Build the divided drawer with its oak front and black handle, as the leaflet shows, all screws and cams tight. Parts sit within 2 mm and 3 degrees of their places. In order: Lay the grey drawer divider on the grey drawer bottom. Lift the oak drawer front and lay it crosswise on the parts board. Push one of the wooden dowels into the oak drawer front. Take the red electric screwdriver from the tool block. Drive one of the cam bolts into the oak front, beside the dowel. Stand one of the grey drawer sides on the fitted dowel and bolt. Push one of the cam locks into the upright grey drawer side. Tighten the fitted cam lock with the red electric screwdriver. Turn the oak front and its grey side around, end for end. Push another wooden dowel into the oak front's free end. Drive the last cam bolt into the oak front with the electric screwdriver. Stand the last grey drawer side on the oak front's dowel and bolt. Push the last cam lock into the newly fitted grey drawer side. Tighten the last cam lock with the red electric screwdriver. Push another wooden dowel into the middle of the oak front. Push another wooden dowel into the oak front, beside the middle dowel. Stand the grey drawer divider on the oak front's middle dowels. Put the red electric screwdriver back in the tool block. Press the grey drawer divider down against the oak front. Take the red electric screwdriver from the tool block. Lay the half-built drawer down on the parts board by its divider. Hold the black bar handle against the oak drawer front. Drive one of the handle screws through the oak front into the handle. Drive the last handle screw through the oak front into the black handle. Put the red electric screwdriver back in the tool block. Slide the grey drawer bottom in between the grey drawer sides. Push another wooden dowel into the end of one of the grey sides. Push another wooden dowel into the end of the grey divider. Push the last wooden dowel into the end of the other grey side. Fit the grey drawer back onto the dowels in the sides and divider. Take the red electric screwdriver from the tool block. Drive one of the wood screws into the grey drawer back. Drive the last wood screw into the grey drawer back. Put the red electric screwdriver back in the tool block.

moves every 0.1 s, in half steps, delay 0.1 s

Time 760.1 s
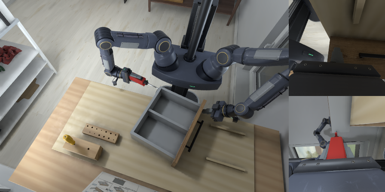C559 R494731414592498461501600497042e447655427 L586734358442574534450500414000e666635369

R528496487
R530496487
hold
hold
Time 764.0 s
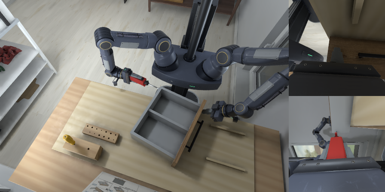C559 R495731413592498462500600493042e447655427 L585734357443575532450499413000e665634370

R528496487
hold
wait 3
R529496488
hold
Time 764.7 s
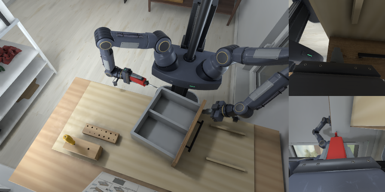C559 R495731413592498462500600493042e447655426 L585734357443576532451499413000e665634370

hold
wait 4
R522496490 L487500515
R519496493 L491500513
R515496495 L494500510
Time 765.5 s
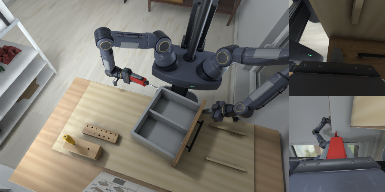C559 R495731413592498462500600493042e447655427 L586734357443576532450499413000e665634370

R510496498 L496500507
R506496500 L500498506
R501498501 L503498503
hold
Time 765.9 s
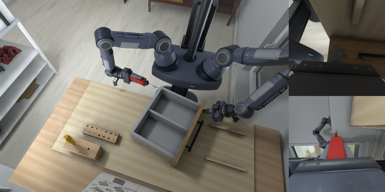C559 R495731413592498462500600495042e447655427 L586734358442575533450500414000e665634370

L503500500
hold
hold
R485498511 L511484497
R467496519 L519468493
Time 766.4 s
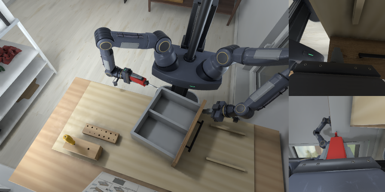C559 R495731413592498462501600495042e447655426 L586734358442574533450500414000e665634370

R453488525 L522462490
R446476524 L521466492
R440460522 L512478495
R435450522e502466542
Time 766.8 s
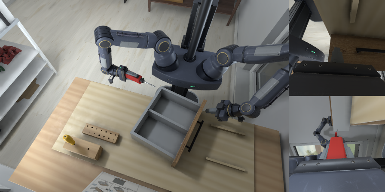C559 R486729417592498461501600495042e447654430 L590727356442574533450500413000e666630375

R436448521e500466554
R443452519e500472554 L501500501
R461464514e502482534
R475476510e502490518
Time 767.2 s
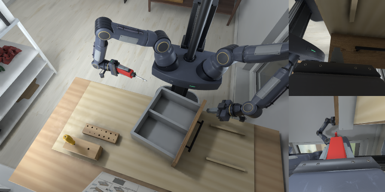C559 R473719422592498462501600495042e447648439 L590726355442574533450500414000e666629375

R490488505e500496508
hold
hold
hold
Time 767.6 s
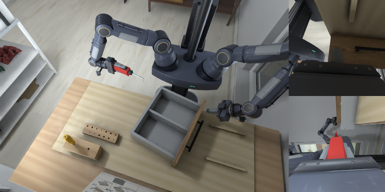C559 R469716423592497461501600495042e448646442 L590726355442574533450500414000e666629375

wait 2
B499497507
B496493518
B493488531
B491483544
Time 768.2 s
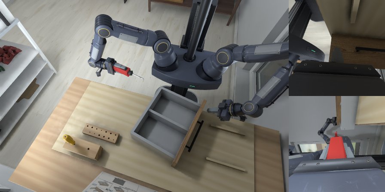C559 R469716421593498463501600495042e447646440 L592726356441574532452500412000e666629378

B489479554
B488475565
B486472571
B486470575
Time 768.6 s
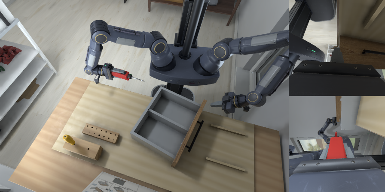C559 R468716412598498478501600496042e443646427 L599726366437574523466500406000e669629399

B485469579
B485469580
B485470577
B486471575
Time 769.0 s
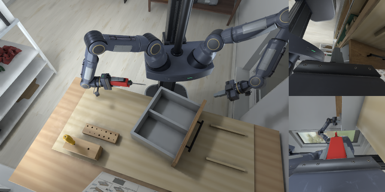C559 R468716398600497500503600496042e441646407 L606726382434574508487500401000e668629430

B487474568
B489478557
B491482548
B493486536
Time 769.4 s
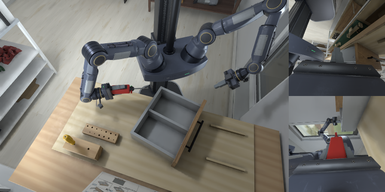C559 R471716386598497520503600497042e443646390 L609726398433574495507500400000e661629457

B495492522
hold
hold
hold
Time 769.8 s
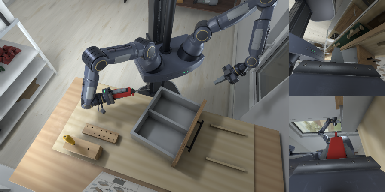C559 R473716382596497527504600497042e444646383 L610726403434574490514500401000e657629466

hold
hold
R501496501494498500500
R504494501490494502500
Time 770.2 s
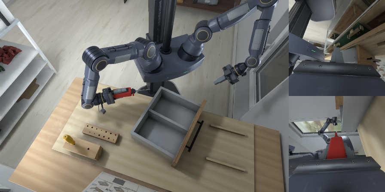C559 R473716382596498527503600497042e444646383 L610726403434574490514500401000e657629466

R508488500482490502500
R513486498475486504500
R514484496469484507500
R514482496468482506500
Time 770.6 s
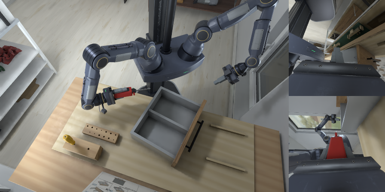C559 R474715381594504533502599485042e446643384 L610726403434574491514500401000e657629466

R512482495468482506500
R514484494465482506500
R514484494466482508500
R511484494468482506500
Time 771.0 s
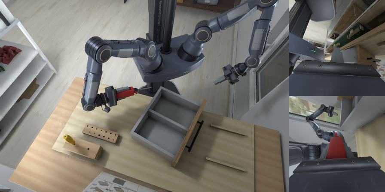C559 R477712380589518542499593462042e451634387 L610726403434574491514500401000e657629466

R511484494468482506500
R509484492466482505500
R505484486466482505500
R495486479469482505500
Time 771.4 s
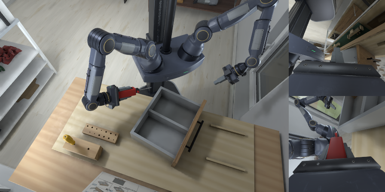C559 R480709378582533547501581441042e455627391 L610726403434574491514500401000e657629466

R483486468468480503500
R472488462466480502500
R463490454467480500500
R458492451467480500500
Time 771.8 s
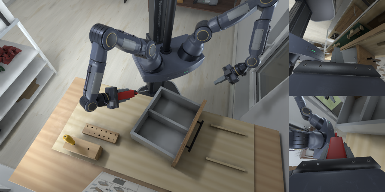C559 R476706372573547549508565424042e458623393 L610726403434574491514500401000e657629466

R454492446469480499500
R453492447467480500500
R454492446467480500500
R454492446467480500500
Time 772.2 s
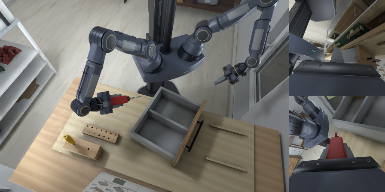C559 R467705361566559547520546414042e457626391 L610726403434574490514500401000e657629466

R453492445469480499500
R453492445467480500500
R454490446467480500500
R456490447467480500500
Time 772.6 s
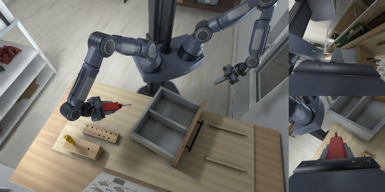C559 R456704349559570541533526409042e455630388 L610726403434574490514500401000e657629466

R454490443467480500500
R456492445467480500500
R456490445467480500500
R456490445467480500500
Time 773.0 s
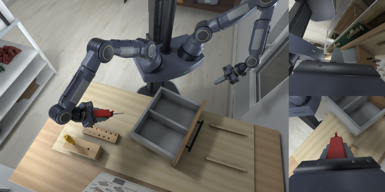C559 R447703337553579532546505412042e453635384 L610726403434574490514500401000e657629466

R457488446469480502500
R460488448469478502500
R466484454472478507500
R471482458474478511500
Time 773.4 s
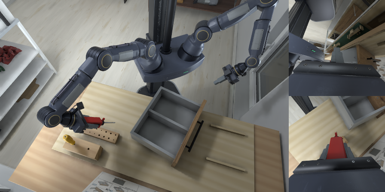C559 R437701325548585521559487421042e450644380 L610726403434574490514500401000e657629466

R479476463477478517500
R484474467477478520500
R485470468477476523500
R486472471480476522500
